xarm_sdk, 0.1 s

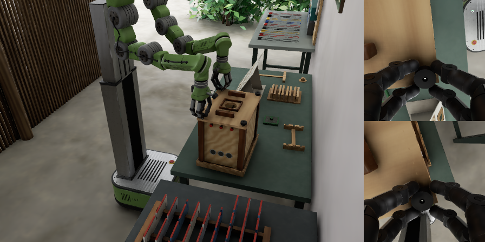R 526 -368 308, 0 0 -100, -37 -93 0, 12, tips 18 -14 147, 18 14 147, -18 14 147, -18 -14 147. L 550 -65 309, 0 0 -100, -97 24 0, 13, tips 18 15 147, 18 -14 147, -18 -14 147, -18 14 147. Base. Camera 890 -1596 1085, -30 79 -54, 94 33 -4
right.set_servo_cartesian([526.4, -368.3, 308.2, -180.0, 0.2, -21.7])
right.set_gripper_position(81)
right.move_thumb(18.3, -13.6, 146.6)
right.move_index(18.4, 14.3, 146.7)
right.move_middle(-18.4, 14.0, 146.6)
right.move_ring(-18.4, -14.3, 146.8)
left.set_servo_cartesian([550.5, -65.1, 308.8, 179.8, 0.2, -104.0])
left.set_gripper_position(88)
left.move_thumb(18.2, 14.8, 146.8)
left.move_index(18.4, -14.3, 146.7)
left.move_middle(-18.4, -13.6, 146.9)
left.move_ring(-18.4, 13.9, 146.8)
base.move(0.0, 0.0, 0.0)

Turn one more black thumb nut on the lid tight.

right.set_servo_cartesian([526.5, -367.8, 308.0, -179.9, 0.3, 1.3])
right.set_gripper_position(40)
right.move_thumb(18.3, -14.6, 146.7)
right.move_index(18.4, 10.0, 146.7)
right.move_middle(-18.4, 9.6, 146.6)
right.move_ring(-18.4, -10.0, 146.8)
left.set_servo_cartesian([550.9, -65.5, 307.6, 179.8, 0.2, -81.0])
left.set_gripper_position(54)
left.move_thumb(18.3, 13.8, 146.6)
left.move_index(18.4, -10.0, 146.7)
left.move_middle(-18.4, -8.4, 146.8)
left.move_ring(-18.4, 9.5, 146.7)
base.move(0.1, 0.0, 0.0)
